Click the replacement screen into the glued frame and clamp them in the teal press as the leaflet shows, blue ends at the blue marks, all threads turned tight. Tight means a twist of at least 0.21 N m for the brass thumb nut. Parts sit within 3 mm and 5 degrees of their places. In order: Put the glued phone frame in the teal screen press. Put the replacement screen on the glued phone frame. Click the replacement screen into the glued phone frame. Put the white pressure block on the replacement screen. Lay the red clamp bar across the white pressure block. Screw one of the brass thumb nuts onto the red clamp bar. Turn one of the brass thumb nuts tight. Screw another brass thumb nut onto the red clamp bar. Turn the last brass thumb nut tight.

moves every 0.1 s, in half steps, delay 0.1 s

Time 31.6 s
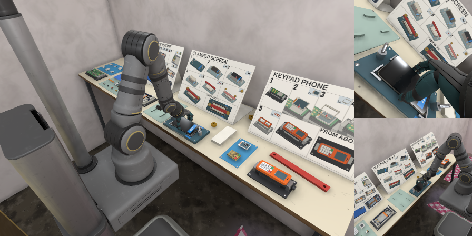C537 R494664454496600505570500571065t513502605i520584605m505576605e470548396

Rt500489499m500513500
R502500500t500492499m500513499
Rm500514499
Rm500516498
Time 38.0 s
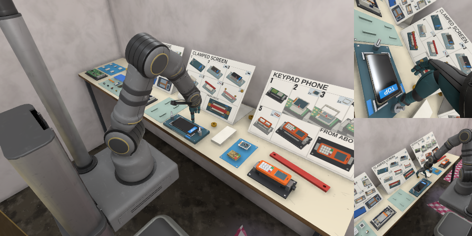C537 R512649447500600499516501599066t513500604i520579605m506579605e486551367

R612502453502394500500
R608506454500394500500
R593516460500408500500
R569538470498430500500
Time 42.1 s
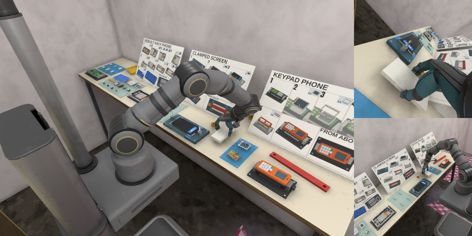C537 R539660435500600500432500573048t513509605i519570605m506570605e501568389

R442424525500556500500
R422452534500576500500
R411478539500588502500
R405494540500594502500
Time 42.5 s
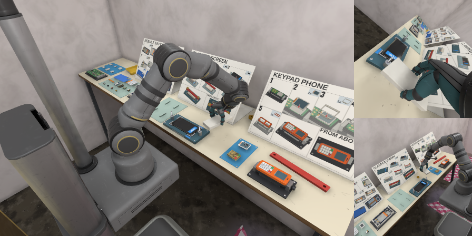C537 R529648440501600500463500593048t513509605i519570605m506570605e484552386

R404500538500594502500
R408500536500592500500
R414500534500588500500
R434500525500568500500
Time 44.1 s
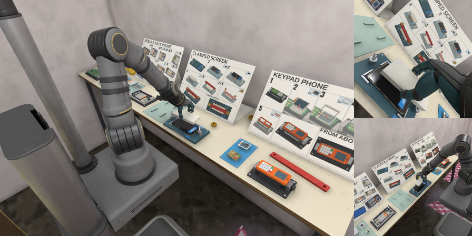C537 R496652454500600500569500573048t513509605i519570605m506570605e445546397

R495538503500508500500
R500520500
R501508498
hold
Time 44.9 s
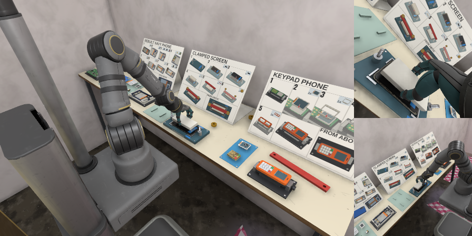C537 R494659454500600500572500569048t513509605i519570605m506570605e444549403

R506520500501498504500
R502518500
R501514498
R502512500
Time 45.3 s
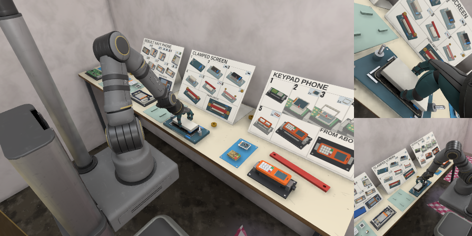C537 R495663454499600500572501570048t513509605i519570605m506570605e447550406

R502508500
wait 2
Rt501529493i499484498m499486497
Rt500510499i500495500m500495499
Rt500499500i500501500m500501500
Ri500501500
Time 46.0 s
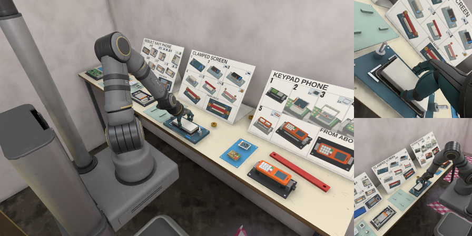C537 R495664454499600501572501570049t513508605i520570605m505570605e447551407

Rt500499500i500502500m500502500
Rt500499500i500502500m500502500
Rt500495500i500506500m500506500
Rt500490499i500510500m500510500
Rt500492500i500508500m500508500
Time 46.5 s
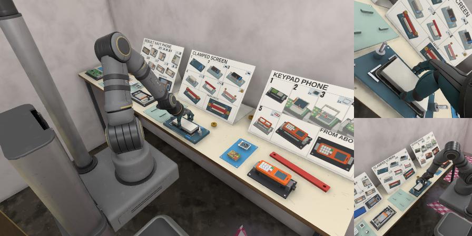C537 R495664454499600500572501570059t513504605i520576606m506575605e447551407

Rt500496500i500502500m500503500
Rm500499500
Rt500501500
hold
Rt500501500
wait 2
R503474497
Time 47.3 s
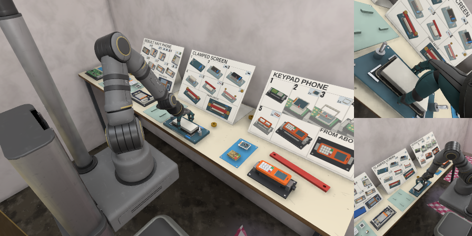C537 R495664454499600500572501570069t512499604i520580606m506580605e447551407

R511446493
R531424478500502500500
R555422464
R567444454500502500500
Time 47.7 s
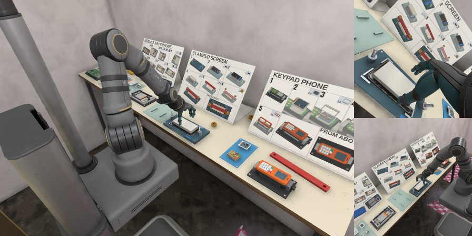C537 R499652451499600501572500569068t512499604i520580606m506580605e449545395

R569472454500502500500
R567492454500504500500
R567496456
R565496457500504500500
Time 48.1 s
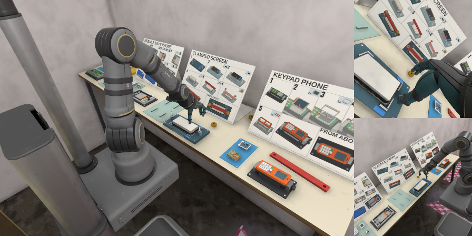C537 R511649443499600501573500568068t512499604i520580606m506580605e458543386

R567496456
R565498457500504500500e536502481
R567500454e536504481
R578500447500502500500e542508479
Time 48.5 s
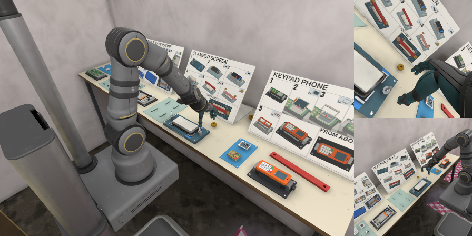C537 R523648435499600501574500567068t512499604i520580606m506580605e466543382

R592500438500504500500e546510478
R604500429500506500500
R612500420
R621500416498504499500
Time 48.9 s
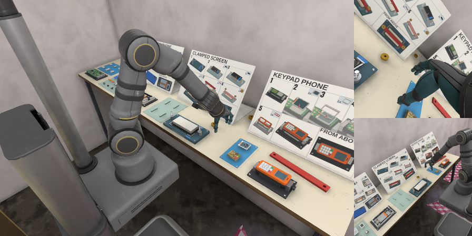C537 R541649422499600501576500565068t512499604i520580606m506580605e474545379

R626500412498506499500
R626500412
R626498412500506498500
R626498412500506498500
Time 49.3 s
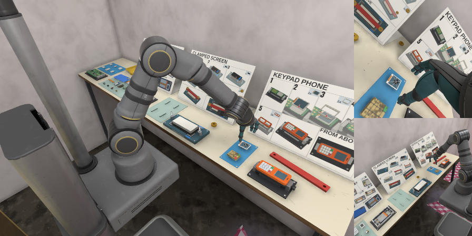C537 R564649406499600500578501563068t512499604i520580606m506580605e486552379

R627500414500506498500
R625500415500506498500
R625502415500506498500e575578479
R612516422e571586472
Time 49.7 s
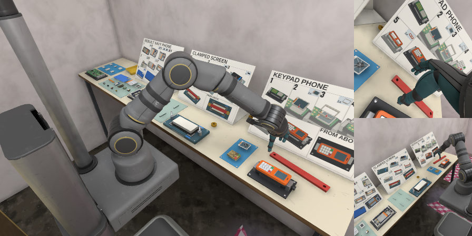C537 R587649389499600500580501560068t512499604i520580606m506580605e500564378

R592540438500504498500e564592469
R562556460
R534556479
R513540495
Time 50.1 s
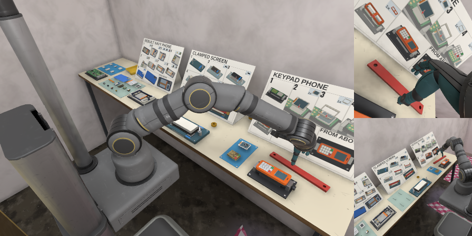C537 R600657380499600499581501559068t512499604i520580606m506580605e510579373

R504522501
hold
hold
hold
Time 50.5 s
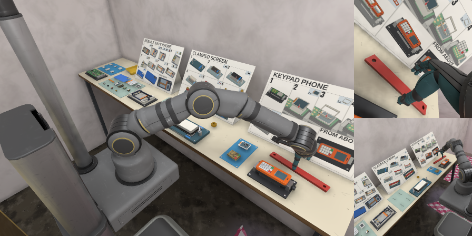C537 R601660380500600500581501558068t512499604i520580606m506580605e511581373

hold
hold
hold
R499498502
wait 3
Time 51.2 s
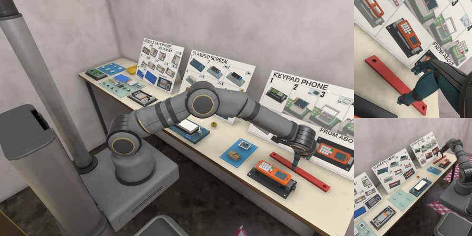C537 R601660380500600500581501558068t512499604i520580606m506580605e511580373

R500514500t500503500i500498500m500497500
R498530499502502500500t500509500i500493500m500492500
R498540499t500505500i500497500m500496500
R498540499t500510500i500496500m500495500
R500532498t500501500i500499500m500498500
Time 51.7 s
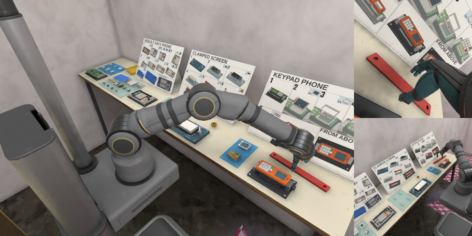C537 R600665380500600501582500558057t513505604i520575606m506574605e512583372

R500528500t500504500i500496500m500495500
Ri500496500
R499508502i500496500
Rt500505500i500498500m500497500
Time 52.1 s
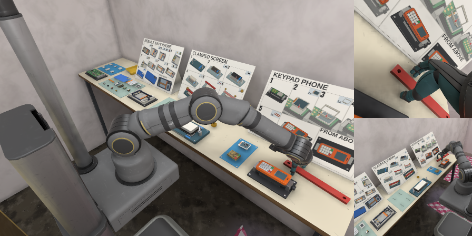C537 R600670380500600501582500558048t513509605i520571606m505570605e513585372

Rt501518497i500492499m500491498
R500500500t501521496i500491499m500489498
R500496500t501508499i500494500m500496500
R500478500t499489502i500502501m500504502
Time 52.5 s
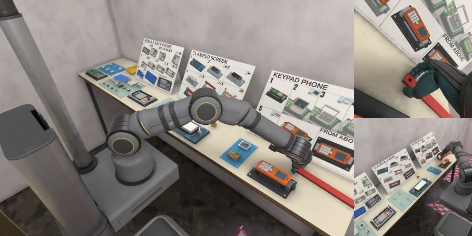C537 R600670380500600501582500558024t513525602i520563605m505561604e513585372

R500454500t499482502i500506500m500508501
R500444500t499486501
R500462500t500494500i500503500m500503500
Rt500499500
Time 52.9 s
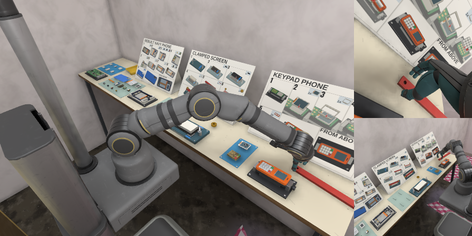C537 R600663380500600501582500558046t512510604i520568605m506569605e511581373

hold
hold
B499494500
B498480499
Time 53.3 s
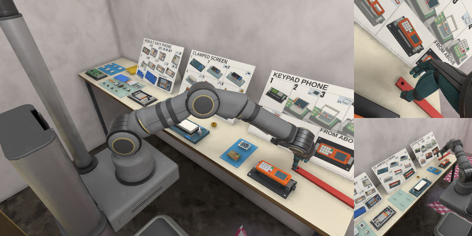C537 R600662380500600500582500558047t512509604i520569605m506569605e511581372

B497465497
B497456497
B497458497
B498470498
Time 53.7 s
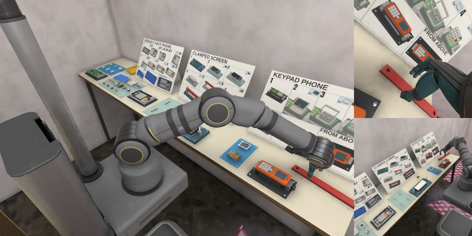C537 R611662365500600501582500557047t512510604i520569605m506569605e522581359

B499487499
hold
hold
hold
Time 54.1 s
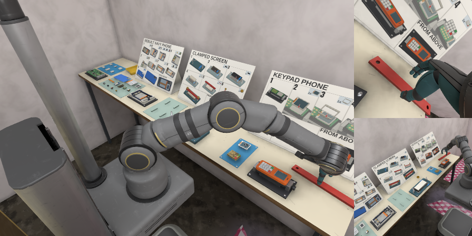C537 R613662363500600501582500557047t512510604i520569605m506569605e524581357

hold
hold
hold
R505518495500498500500
R508534490
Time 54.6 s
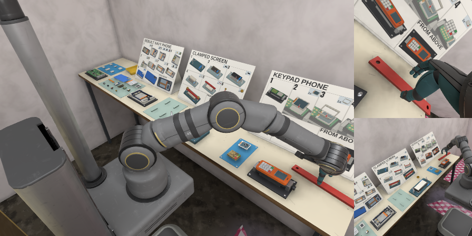C537 R613662363500600501582500557047t512510604i520569605m506569605e524582357

R508544490498498500500
R505538495498498499500
R502524500
hold
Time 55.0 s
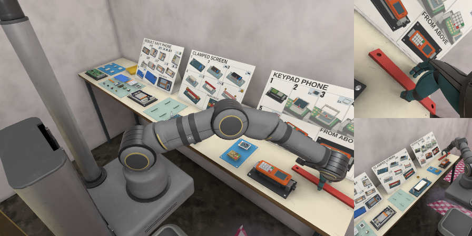C537 R614669361500600500581500558047t512510604i520569605m506569605e526587356

hold
R500500500
hold
Rt500503500i500497500m500497500
Rt500509500i500492500m500492500
Rt500512500i500488500m500488500
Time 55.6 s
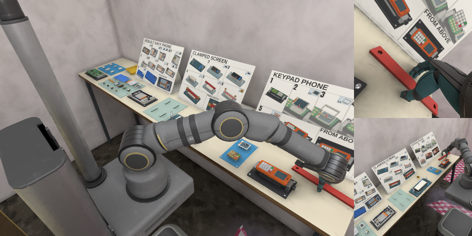C537 R615670361500600500581500558041t512513605i520566606m506566605e526587355

Rt500511500i500488500m500488500
Rt500510500i500494500m500495500
Rt500503500i500494500m500500499
Rt501511497i499493498m499494498
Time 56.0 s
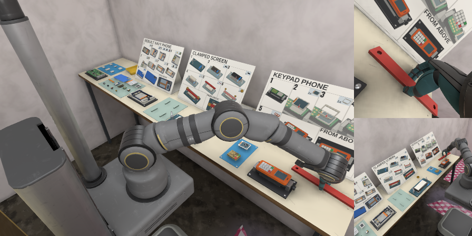C537 R614670361500600500581500558023t512521605i520557606m506558605e526587355

Rt503523491i498486495m499486495
Rt504533484i497481492m499482492
Ri498482493
Rt504534484i498481493m499483492
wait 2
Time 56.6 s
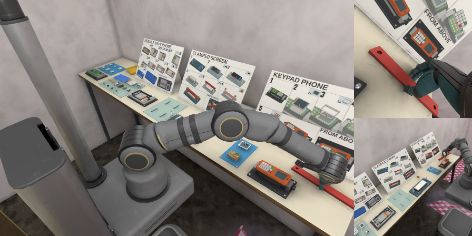C537 R614670361500600500581500558020t512523604i520555605m504555605e526587355

hold
R500474500
R499446502
R494414508t504533485i497482493m501484493
R479402516
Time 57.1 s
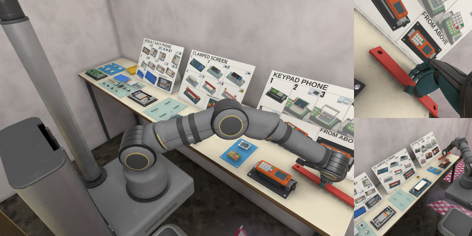C537 R614664362500600500581500558020t512523604i520555605m504555605e524582357

R455410534500498500500
R429430553e442406523
R408460570500496502500t504532485e435410520
R398482579500496502500
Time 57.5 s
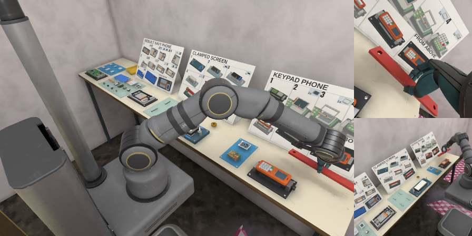C537 R605649368501600500581499559020t512523604i519555605m505555605e515566361

R393496583500496502500
R391498583500496502500
R391500583500496502500
R391500583498496500500
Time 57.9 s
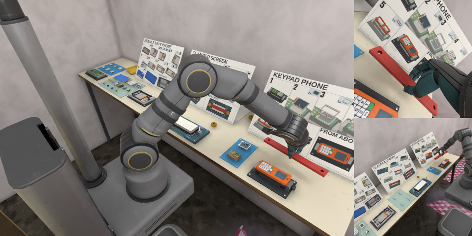C537 R586648384501600500580499561020t512523604i519555605m505555605e502554364

R391500583498496500500
R391500583500496502500
R391500583500496502500
R393500583500494502500
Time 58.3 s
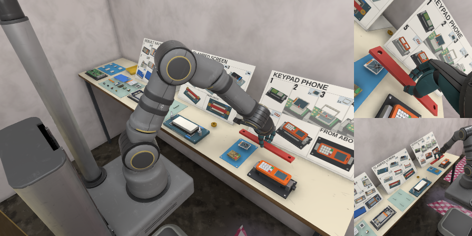C537 R566648399501600500578499562020t512523604i519555605m505555605e491547366

R393500583t503531486i499482494m499484493
R394500580500496502500e465486492
R397502575499496502500e477492483
R405502571500496500500t503530487i497484494e484494487
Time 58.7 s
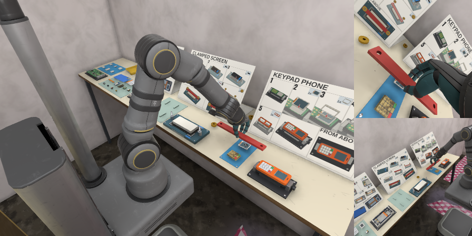C537 R546648415500600500577500564020t512523604i521555606m505555605e483544365

R403502574500496500500t504529488m499485493e484496502
R398500579t504528489i497485495m499485494
R394500580500496502500
R392500581500496502500
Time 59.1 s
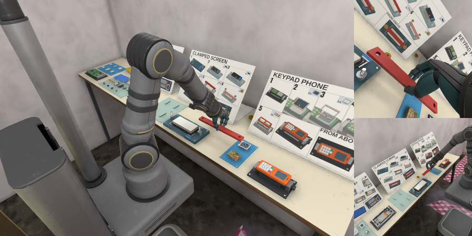C537 R528648429501600500575500566020t511523604i520555606m505555605e480544366

R393500583500494502500t504527489
R393500583t504527490i498485495m500486494
R396500580500496500500
R401500574500496500500t504526490
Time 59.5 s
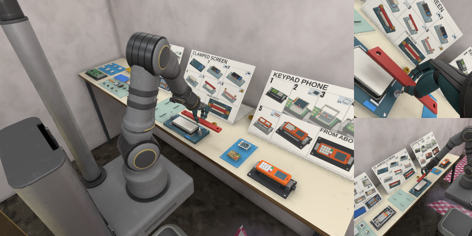C537 R508648444500600499573500568020t511522604i520555606m506555605e480545373

R424508558
R452520537
R478522518
Rt504527489i498486495
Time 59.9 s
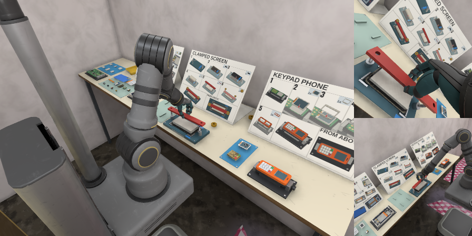C537 R495651454501600499573500569020t512522604i520554606m506555605e483548380

hold
hold
hold
hold
R503498497
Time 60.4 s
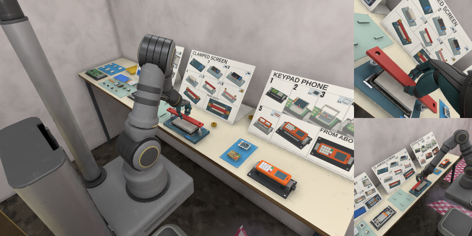C537 R495652455500600499572500569020t512522604i520554606m507555605e483549380

hold
Rt505528489m498486494
hold
hold
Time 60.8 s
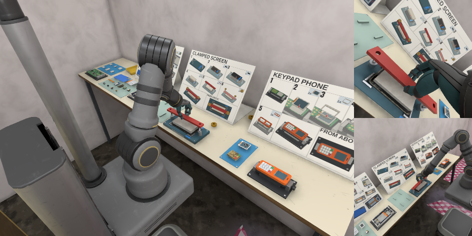C537 R495652455500600499572500569020t513522604i520555606m505555605e483549380

R502500500501504498500
R502500500501508496500
hold
hold
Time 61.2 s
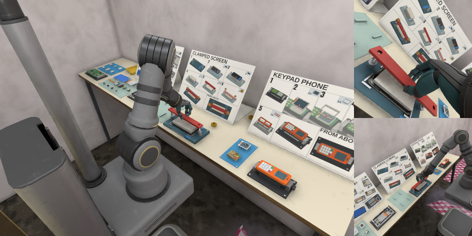C537 R495652455502600500575498567020t513522604i520555606m505555605e483549381

hold
R501498498500494498500
R501498498500490498500
hold
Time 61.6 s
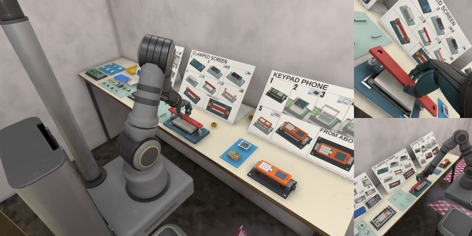C537 R495652454503600500573498569020t513522604i520555606m505555605e483549381

R501498498
hold
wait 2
R500504502502498500500
R500508502t502528488i498485494
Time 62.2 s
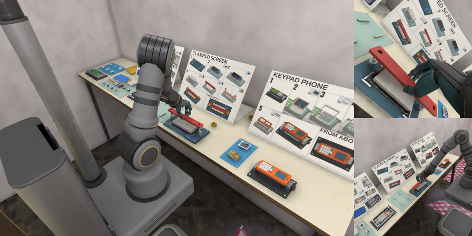C537 R495652454503600500572498570020t513522604i520555606m505555605e483549381

R500512502
R502510500
R502508500t503530487i498484494m499485493
Rt503532486i497483494
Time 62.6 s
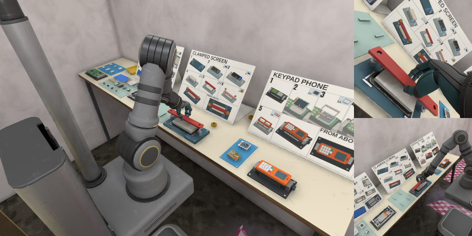C537 R495654455504600500571497570020t513522604i520555605m505555605e484550382

Rm500484493
hold
Ri499482493
hold
